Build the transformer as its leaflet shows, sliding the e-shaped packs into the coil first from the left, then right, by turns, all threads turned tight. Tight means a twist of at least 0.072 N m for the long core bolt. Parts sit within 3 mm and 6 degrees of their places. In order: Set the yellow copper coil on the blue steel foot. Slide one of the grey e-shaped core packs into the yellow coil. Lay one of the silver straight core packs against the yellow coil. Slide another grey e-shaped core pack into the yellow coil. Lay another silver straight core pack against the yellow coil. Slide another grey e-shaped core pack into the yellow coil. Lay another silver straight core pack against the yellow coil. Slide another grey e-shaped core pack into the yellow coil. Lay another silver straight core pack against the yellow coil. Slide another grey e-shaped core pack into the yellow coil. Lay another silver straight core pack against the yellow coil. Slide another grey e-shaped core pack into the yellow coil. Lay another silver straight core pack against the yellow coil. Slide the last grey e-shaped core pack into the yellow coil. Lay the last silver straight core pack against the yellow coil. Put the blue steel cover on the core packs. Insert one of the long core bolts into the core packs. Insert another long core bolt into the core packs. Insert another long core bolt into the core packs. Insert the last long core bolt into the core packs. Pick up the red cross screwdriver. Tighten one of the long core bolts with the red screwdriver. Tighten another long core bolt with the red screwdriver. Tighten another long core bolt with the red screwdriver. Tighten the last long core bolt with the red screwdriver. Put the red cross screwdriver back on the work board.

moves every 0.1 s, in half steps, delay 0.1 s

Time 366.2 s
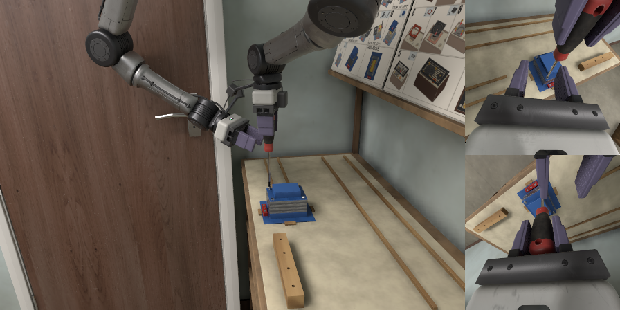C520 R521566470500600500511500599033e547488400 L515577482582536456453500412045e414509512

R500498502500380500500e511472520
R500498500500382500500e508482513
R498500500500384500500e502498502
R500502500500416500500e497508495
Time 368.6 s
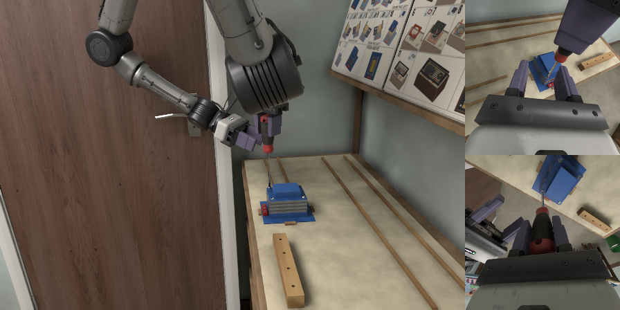C520 R521567470500600500550500413033e508521389 L515577482582536456453500412045e414509512

R500502500500616502500e477506503
R500502500500614500500e494502501
R498502500500614500500e502500500
R498502500500594500500e508498497
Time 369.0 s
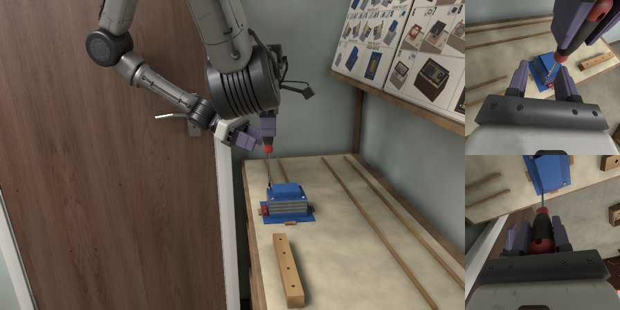C520 R521567470500600500468500405033e505521390 L515577482582536456453500412045e414509512

R500502500500552500500
hold
hold
R498498500500486500500
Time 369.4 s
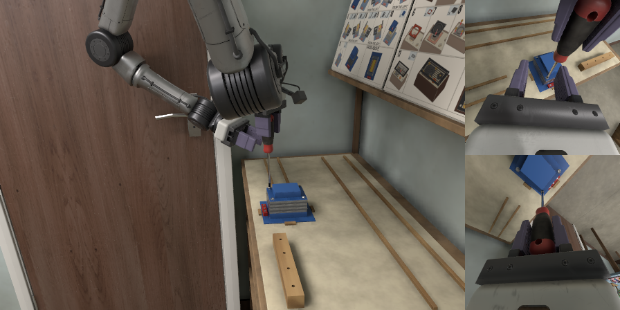C520 R521567470500600500438500421033e506521390 L515577482582536456453500412045e414509512

R500496500502470500500
R500494500500434500500e543486494
R500496502500402500500
R500498502500384500500
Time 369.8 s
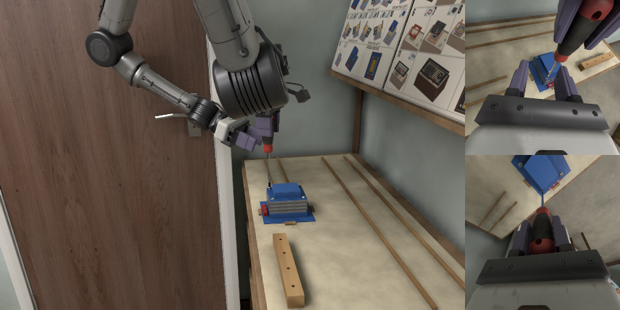C520 R521567470501600500468500405033e513519389 L515577482582536456453500412045e414509512

R500500500500382502500
R500500500500382502500e566466503
R502498500500382500500
R502498500500382500500
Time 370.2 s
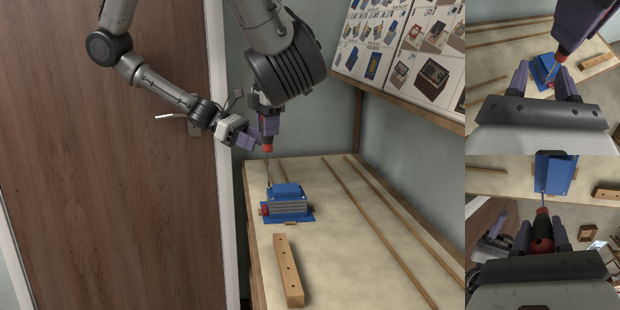C520 R521567470500600500550500413033e526512389 L515577482582536456453500412045e414509512

R498498500500382500500
R500500502500382500500
R500500502500382500500e548456517
R500498502500382500500
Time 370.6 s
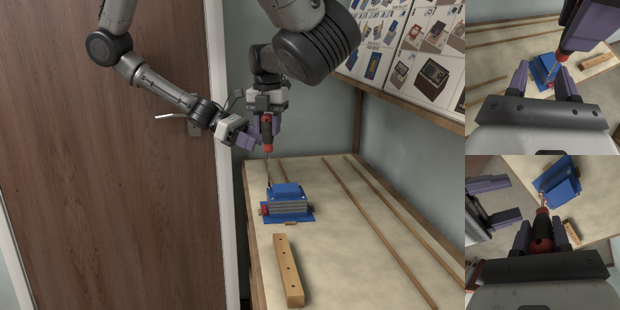C520 R521567470500600500598500481033e536504391 L515577482582536456453500412045e414509512

R500498500500382500500
R500500500500382500500
R500500500500382500500
R500498502500382500500
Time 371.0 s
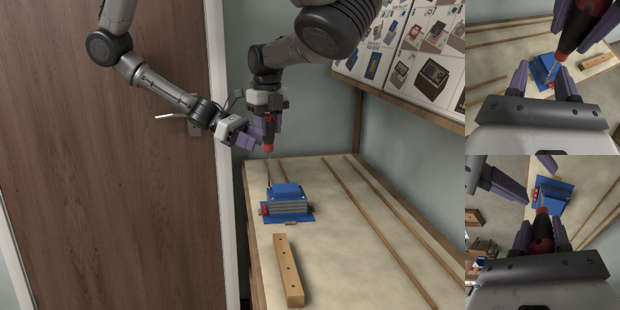C520 R521567470500600500579500562033e543496395 L515577482582536456453500412045e414509512

R500498502500382500500e526454528
R500498500500382500500
R500500500500382500500
R498500500500382500500
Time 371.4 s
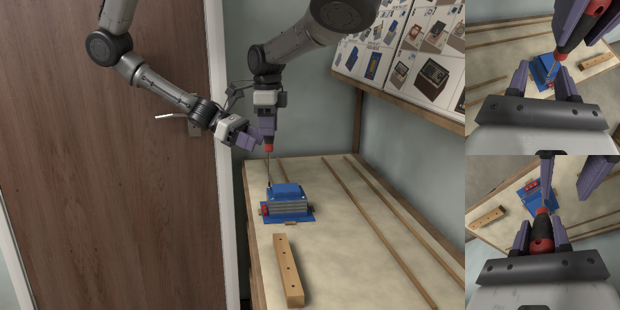C520 R521567470500600500505500600033e548487400 L515577482582536456453500412045e414509512

R500500500500382500500e508482513
R500498500500380500500e500500500
R500500500500390500500e500502500
R500502500500428500500e498502500
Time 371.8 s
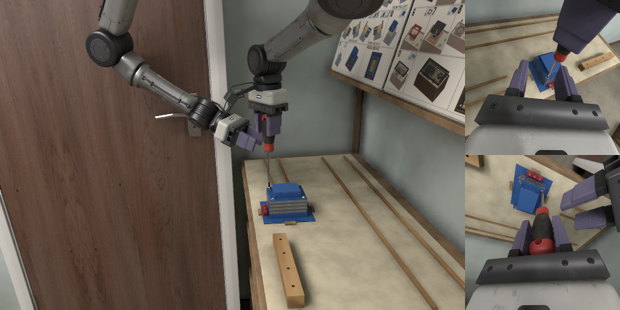C520 R521566470500600500428500569033e549485402 L515577482582536456453500412045e414509512

R500506500500480500500e491518491
R498504502500544500500e483538477
R498504500502594500500
R500502500502616500500
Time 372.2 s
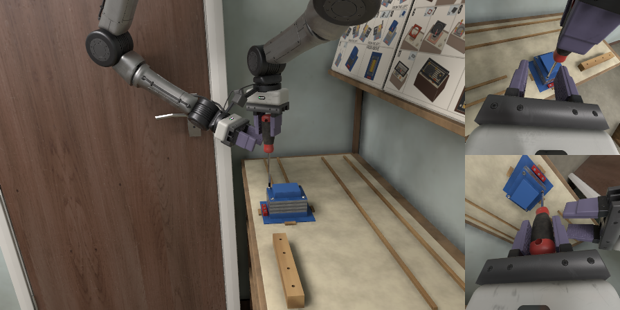C520 R521567470501600499429501570033e546491399 L515577482582536456453500412045e414509513

R502502500502622502500
R502502502502622502500
R500502500502622500500
R500502500502620500500
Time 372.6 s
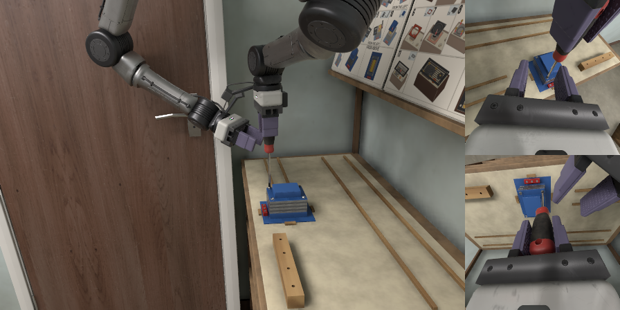C520 R521567470500600500508500600033e540500394 L515577482582536456453500412045e414509513

R500502500502620502500
R500502500502622502500
R500502502500622500500
R500502502500622502500
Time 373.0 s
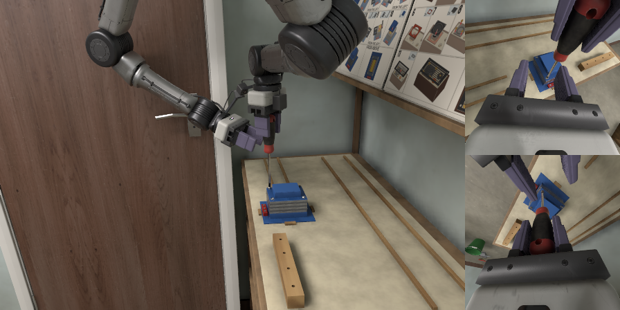C520 R521567470501600500582500558033e531509390 L515577482582536456453500412045e414509513

R500502500502620502500e451534489
R500502498502618500500
R500502500502616500500e456524494
R500502500500618500500
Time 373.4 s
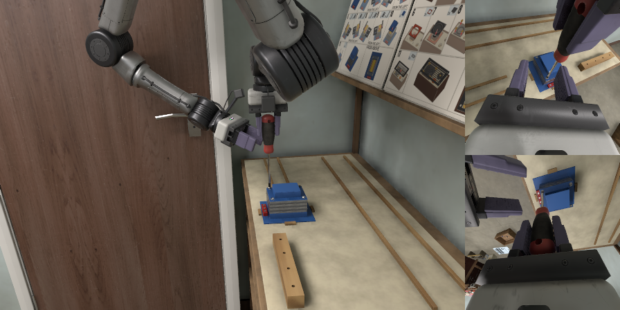C520 R521567470500600500597500475033e521515388 L515577482582536456453500412045e414509512

R500502500502620502500
R500502500502620500500
R500502500502620500500e436522507
R500502502500618502500e454514508
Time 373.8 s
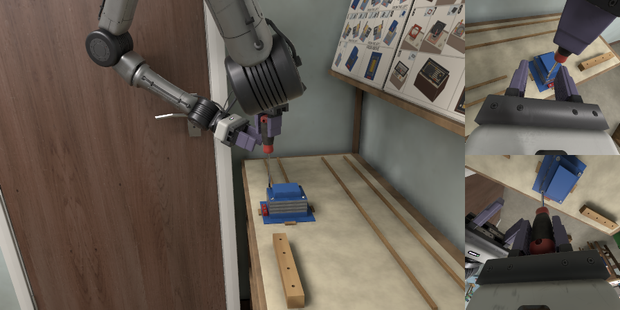C520 R521567470500600500544500410033e508520389 L515577482582536456453500412045e414509512

R500502500500616502500e479506505
R500502500500616500500e494504501
R498502500502614500500e500500498
R498502500500582500500e504500499
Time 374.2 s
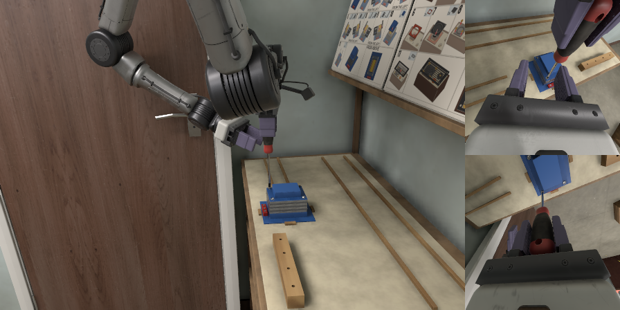C520 R521567470500600500462500408033e505521390 L515577482582536456453500412045e414509513

R500502502500538500500
R500502502
hold
hold
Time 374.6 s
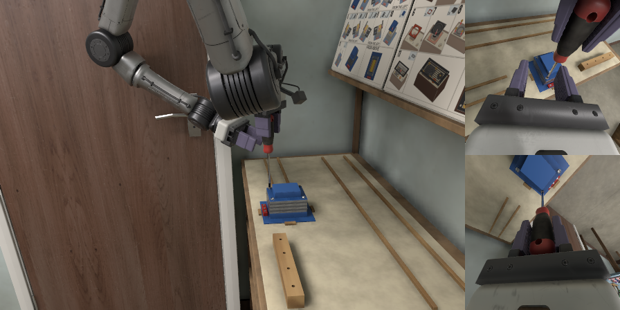C520 R521567470500600500438500421033e505521390 L515577482582536456453500412045e414509513

R500500500502490500500
R500496500502476500500
R500494500500444500500
R500496502500410500500
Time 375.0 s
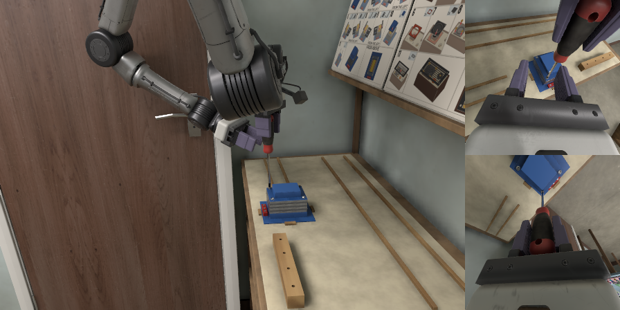C520 R521567470500600500448500415033e508521389 L515577482582536456453500412045e414509513

R500498502500388500500e567474495
R500498500500382500500
R500498500500382500500
R500500500500382502500
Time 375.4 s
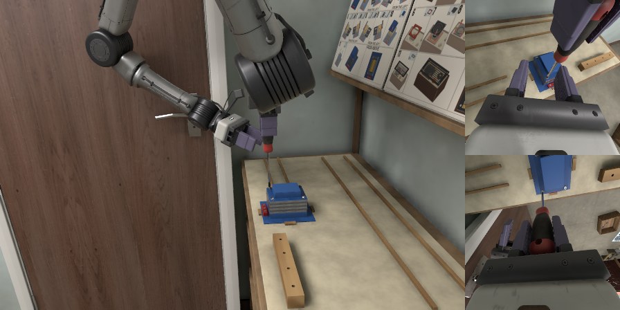C520 R521567470501600500525500403033e521515388 L515577482582536456453500412045e414509513

R502500500500382500500e559462508
R502498500500382500500
R500498502500382500500
R498498502500382500500
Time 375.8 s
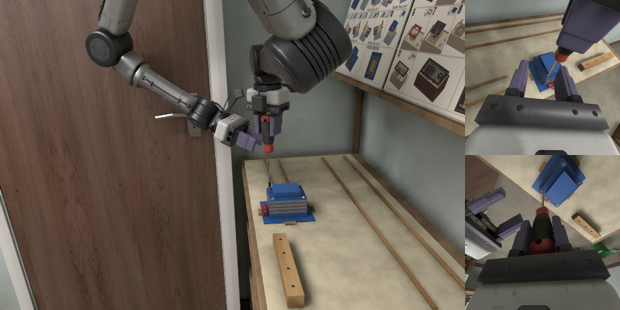C520 R521567470500600500589500455033e533507390 L515577482582536456453500412045e414509512

R500500502500382500500
R500500500500382500500e542456520
R500500500500382500500
R500498500500382500500
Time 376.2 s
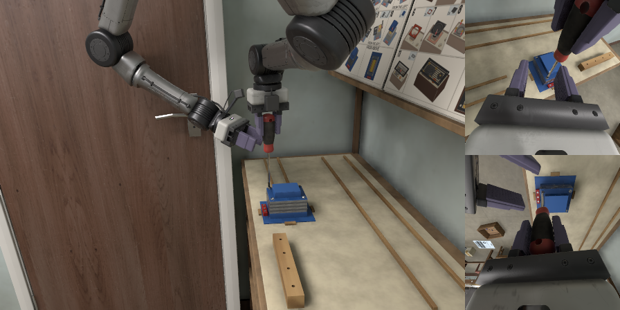C520 R521567470500600500592500538033e541499394 L515577482582536456453500412045e414509512

R500498502500382500500
R500498500500382500500
R500500500500382500500e524456528
R500500500500382498500
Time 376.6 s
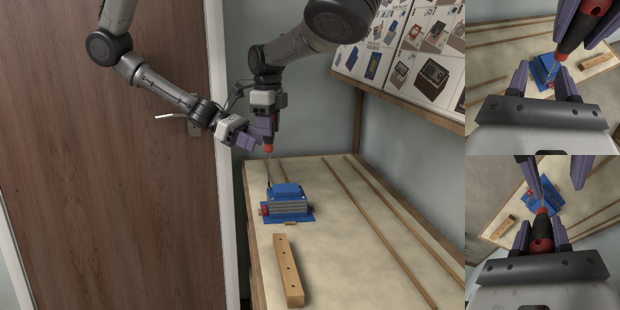C520 R521567470500600500532500595033e546490399 L515577482582536456453500412045e414509512

R500500500500382500500
R500498500500382500500e508480513
R500498500500382500500e505488509
R498500500500384500500e502498502
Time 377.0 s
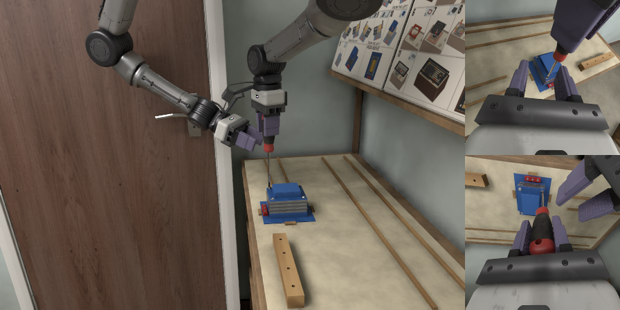C520 R521567470500600500449500586033e549485402 L515577482582536456453500412045e414509512

R500502502500414500500e498504500
R500506500e493514493
R500506500502526500500e485534480
R500504500502582500500
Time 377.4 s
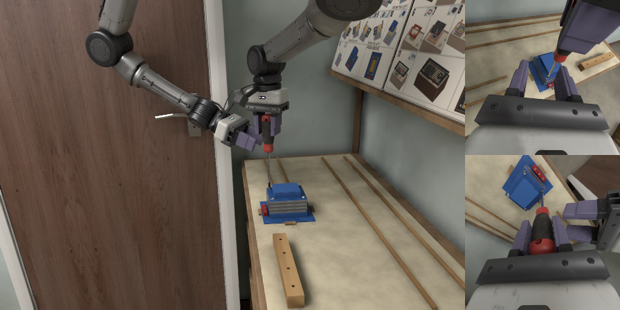C520 R521567470500600500416500554033e547488401 L515577482582536456453500412045e414509512

R500502500502612500500
R502502502502622502500
R502502500502624502500
R500502500502622500500
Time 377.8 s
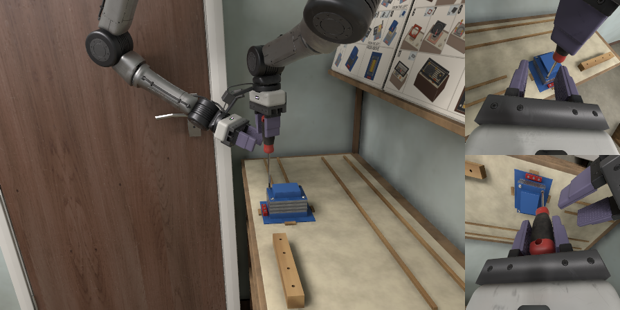C520 R521567470500600500479500598033e542497395 L515577482582536456453500412045e414509512

R500502500502622500500
R500502500502622502500
R502502500502622502500
R500502502500620502500
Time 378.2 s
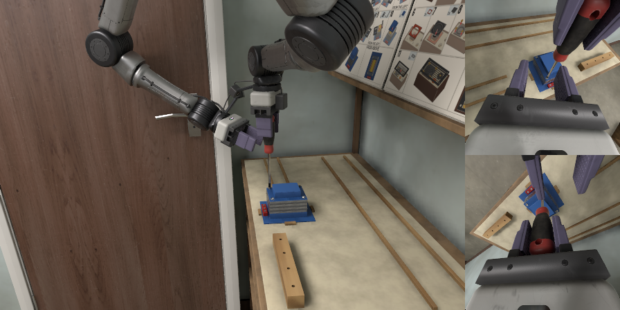C520 R521567470500600500562500578033e534506391 L515577482582536456453500412045e414509513

R500502502500620502500
R500502500502620500500
R500502500502620500500
R500502500502618500500e456526494
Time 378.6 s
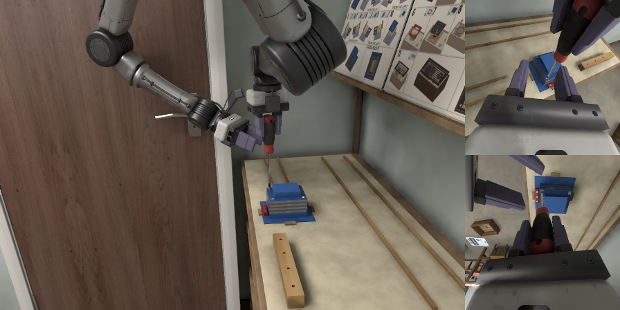C520 R521567470501600500600499503033e523514389 L515577482582536456453500412045e414509513

R500502500502618502500
R500502500502618502500
R498502500500620500500e439526503
R500502502500620500500
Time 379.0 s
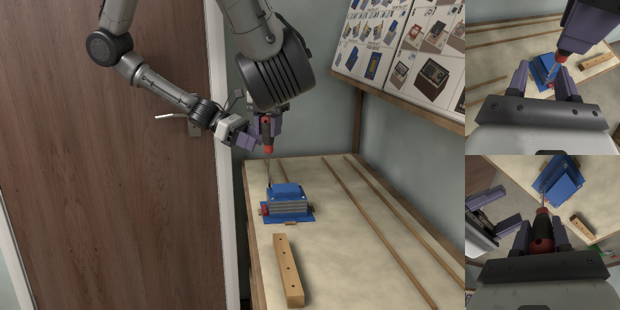C520 R521567470500600500568500426033e512519389 L515577482582536456453500412045e414509512

R500502500502620502500e449516507
R500502500502618500500e475508503
R500502500502616500500e492504501
R500502500500614502500e496502501
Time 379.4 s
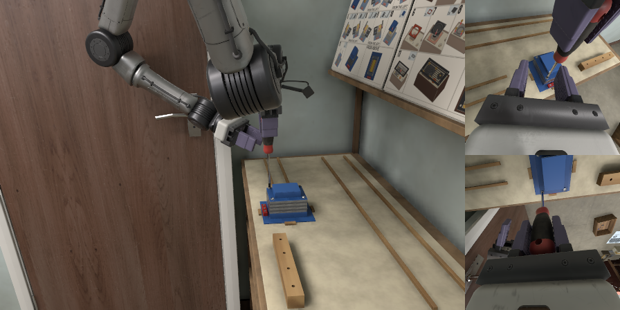C520 R521567470500600500488500401033e505521390 L515577482582536456453500412045e414509512

R498502500500594500500e496500499
R498502500500550500500
hold
hold
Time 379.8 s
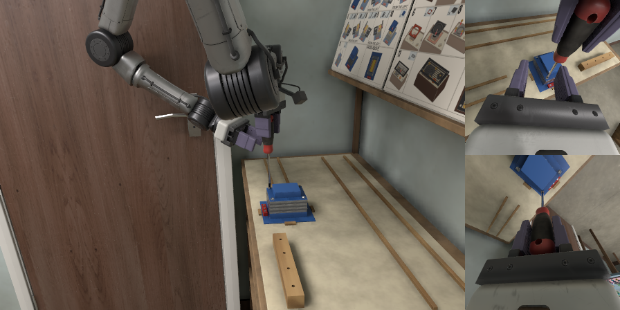C520 R521567470500600500439500421033e504521390 L515577482582536456453500412045e414509512

R500502502500500500500
hold
hold
R498498500502486500500
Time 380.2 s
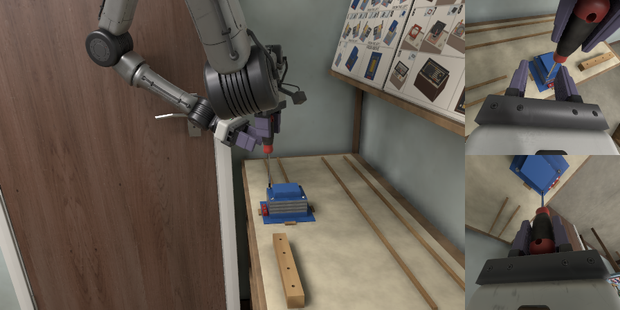C520 R521567470500600500438500421033e504521390 L515577482582536456453500412045e414509512

R498496500502468500500
R500494502500434500500
R500496502500402502500e561480495
R502498500500386502500
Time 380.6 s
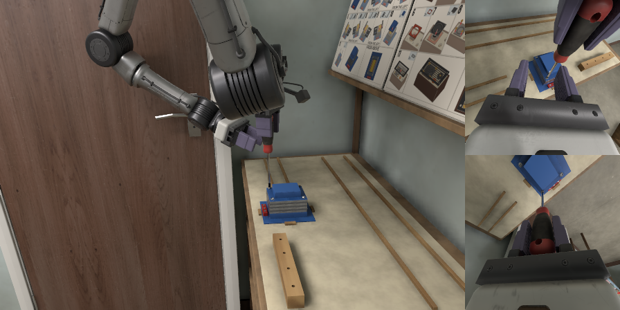C520 R521567470500600500468500405033e512519389 L515577482582536456453500412045e414509512

R502500500500382500500
R500500500500382500500e563468501
R500498500500382500500
R500498500500382500500
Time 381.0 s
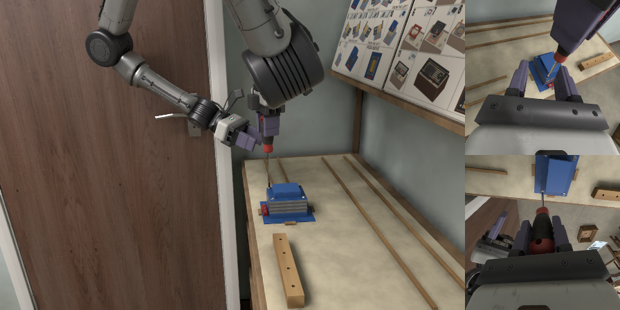C520 R521567470500600500550500414033e525513389 L515577482582536456453500412045e414509512

R500498502500382500500
R500500502500382500500e553458514
R500500500500382500500
R500500500500382500500
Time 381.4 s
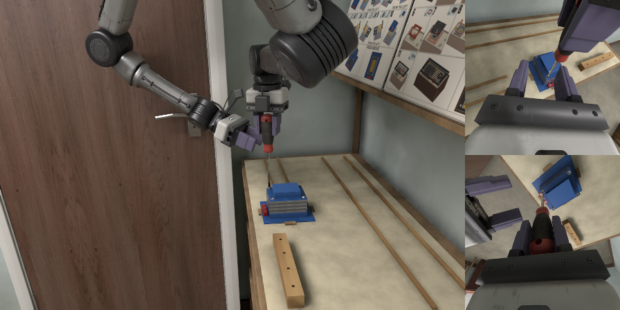C520 R521567470500600500598500481033e535505391 L515577482582536456453500412045e414509512

R500498500500382500500
R500498502500382500500
R500498502500382500500
R500500502500382500500e531454527
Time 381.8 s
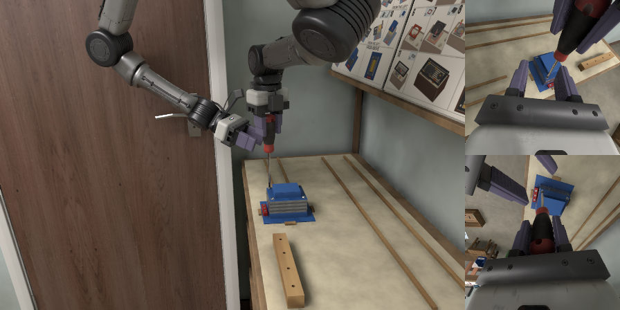C520 R521567470500600500579500562033e542497395 L515577482582536456453500412045e414509512

R500500500500380500500
R500500500500382500500
R498498500500382500500
R500498500500382500500
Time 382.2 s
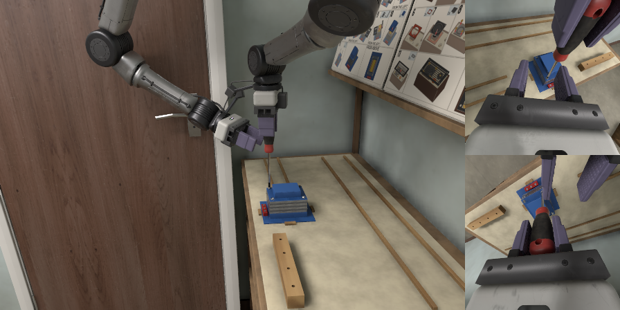C520 R521567470500600500504500600033e548488400 L515577482582536456453500412045e414509512

R500498500500382500500e510478516
R502500500500382500500e503494507
R498500500500390500500e500502500
R500502502500428500500e496506497
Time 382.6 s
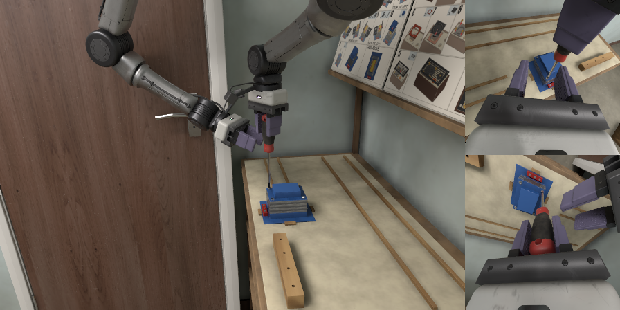C520 R521567470500600500428500569033e549485402 L515577482582536456453500412045e414509513

R500506502500480500500e490522488
R500506500500542500500e481538477
R498504500502590500500
R500502500502614500500
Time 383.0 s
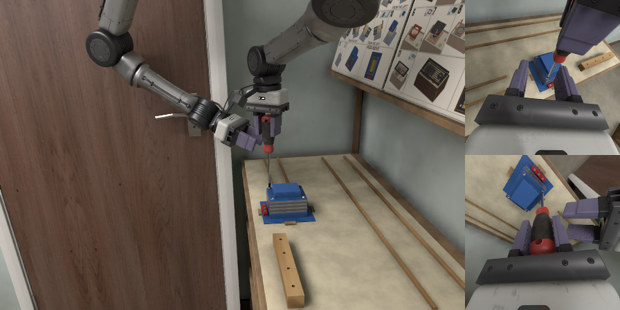C520 R521567470500600499428501569033e546491399 L515577482582536456453500412045e414509512

R500502500502618500500
R500502500502618500500
R500502500502618500500
R502502500502618502500
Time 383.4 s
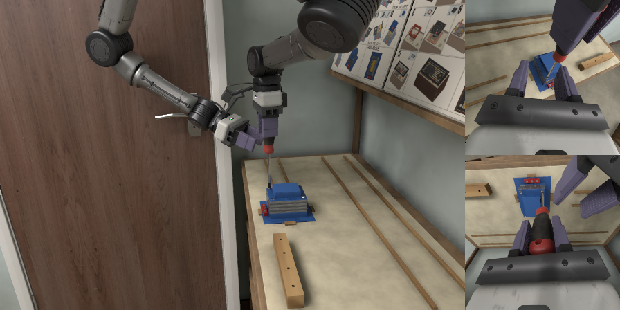C520 R521567470501600500504500600033e540500394 L515577482582536456453500412045e414509512

R502502500502618502500
R500502500502618502500
R500502500500618500500
R500502500500618500500
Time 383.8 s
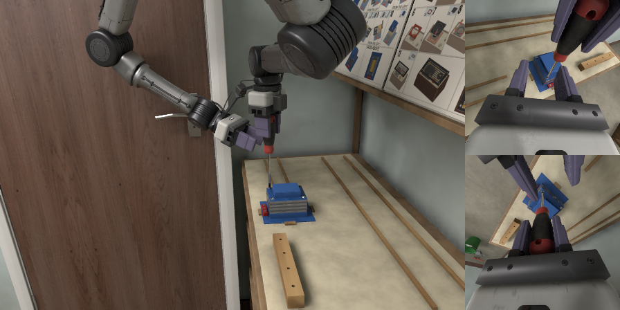C520 R521568470500600500578500563033e531509390 L515577482582536456453500412045e414509512

R500502500500610502500
R500502500502570502500
R500502500
R500502500500504500500
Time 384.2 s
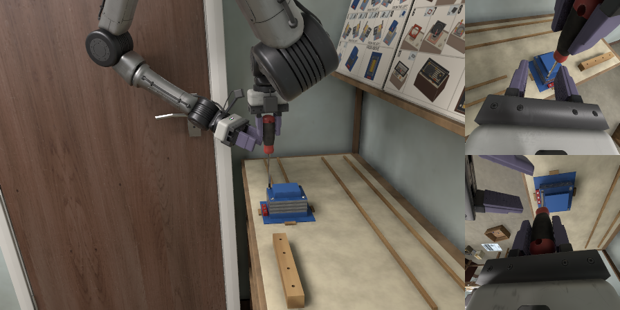C520 R521568470500600500600500504033e524513389 L515577482582536456453500412045e414509512

hold
hold
R500502500500546500500e484510500
R500502500500592500500
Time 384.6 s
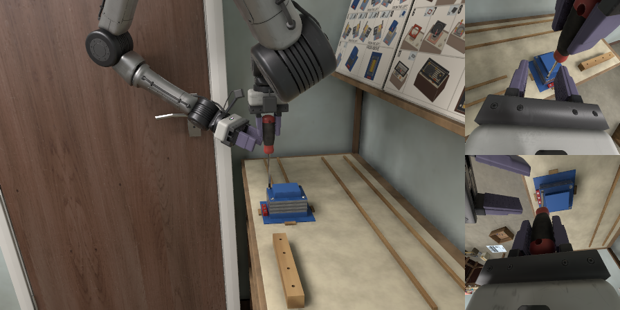C520 R521568470500600500600500501033e523514389 L515577482582536456453500412045e414509512

R498502500500614500500
R498502500500616500500
R500502500502618500500
R500502500502618502500e438520507
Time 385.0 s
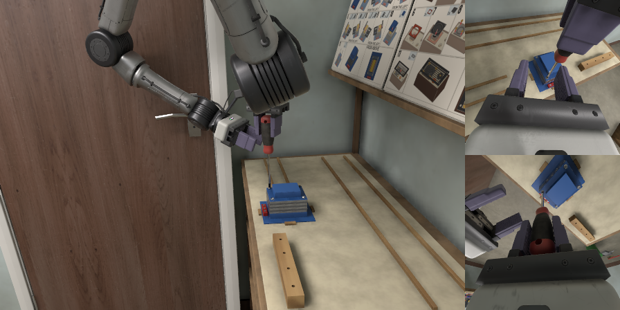C520 R521568470500600500569500428033e510520389 L515577482582536456453500412045e414509512

R500502500500618502500e463510507
R500502500500618502500e485504504
R498502500500618500500e498502500
R498502500500612500500e502500498
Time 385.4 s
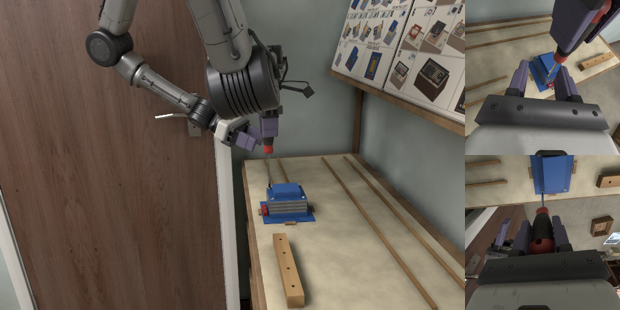C520 R521568470500600500491500400033e505521390 L515577482582536456453500412045e414509512

R498502500500590500500e508498499
R500502500500560502500e506498499
R500502500500532500500
R498502502500514500500
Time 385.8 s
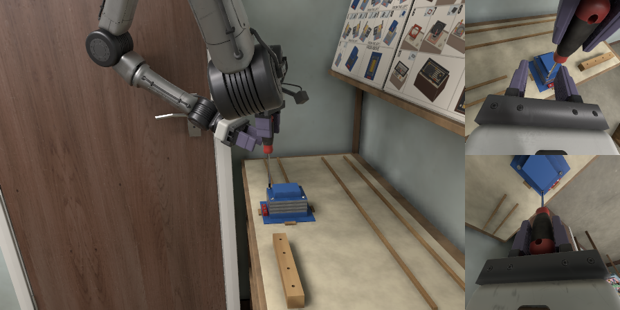C520 R521568470500600500440500420033e506521390 L515577482582536456453500412045e414509512

hold
R500502500
R500502500502504500500
R500502500502516500500
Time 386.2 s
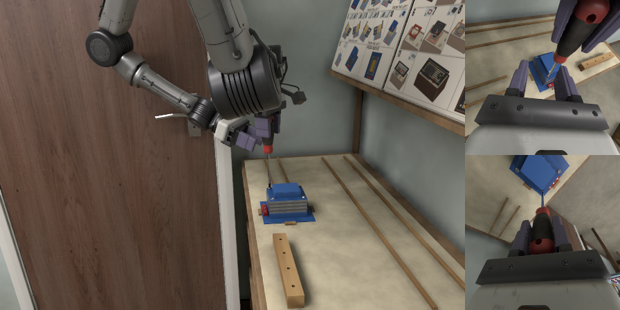C520 R521568470500600500438500421033e505521390 L515577482582536456453500412045e414509513

R500502500500528500500e498500500
R500502502500532500500e508498499
R500502500500528500500
R500502500500518500500
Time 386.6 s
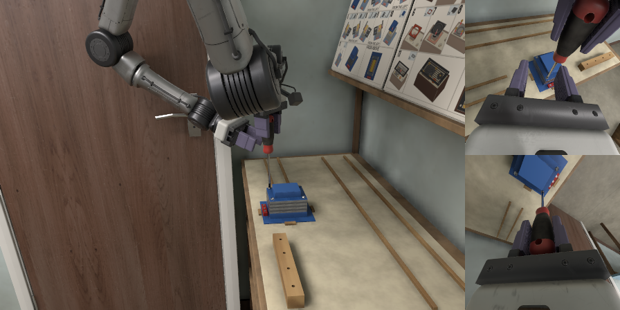C520 R521568470500600500426500433033e506521390 L515577482582536456453500412045e414509513

hold
hold
R500502500500518500500
R500502500500532500500e496500499
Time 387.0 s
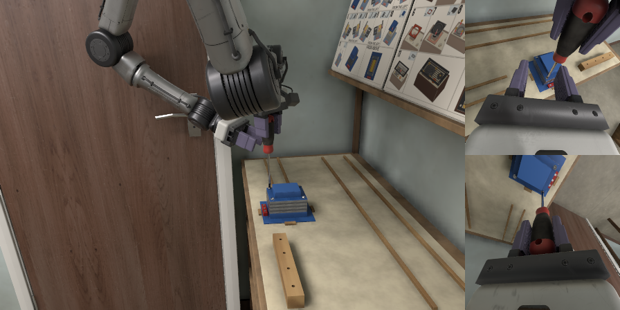C520 R521568470500600500423500437033e504522390 L515577482582536456453500412045e414509513

R498502500500534500500
R500502500500528500500e504498499
R498502500500520500500
R500502500
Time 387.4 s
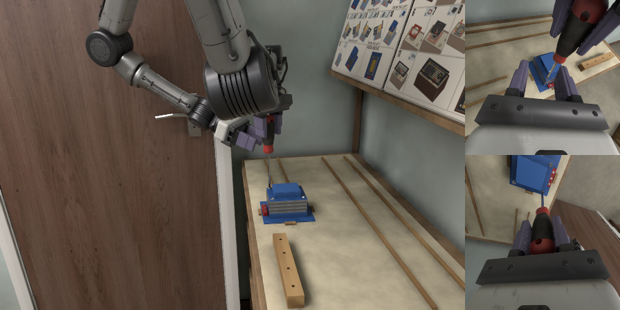C520 R521568470500600500412500453033e505521390 L515577482582536456453500412045e414509512

hold
hold
R500502500500496500500 L496498501500500500505
R500500500500488500500 L492498503
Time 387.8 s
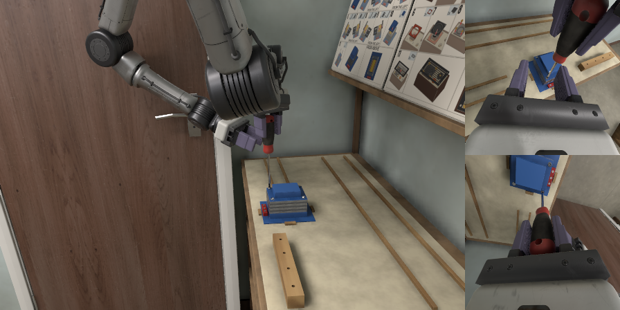C520 R521568470500600500411500454033e505521390 L515577482582536456453500412045e414509512

R500490500 L493498503
R500478500500494500500
R500470502500496500500
R500472502502492502500
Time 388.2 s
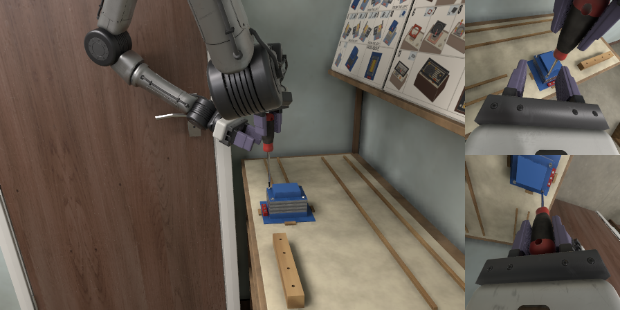C520 R521565470500600500414500450033e506521390 L514576483582536456453500412050e413508513

R503476507509476507500e525494491
R510478512516456512500 L500500500
R516486518525436520500
R515498522529426526500
